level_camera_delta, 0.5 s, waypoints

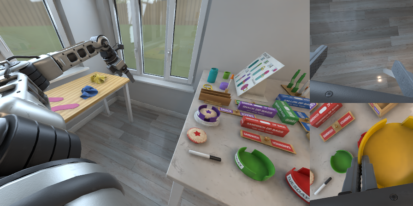R 477 140 134, 31 92 26, 64 0 -77, 5. L -164 260 619, 34 87 35, 72 0 -70, 110. Base. Head 43 36. Camera 1364, 0 58 81, 100 0 0

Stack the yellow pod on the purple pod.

R500500500500500500495 L500500500500500500500 B500500674
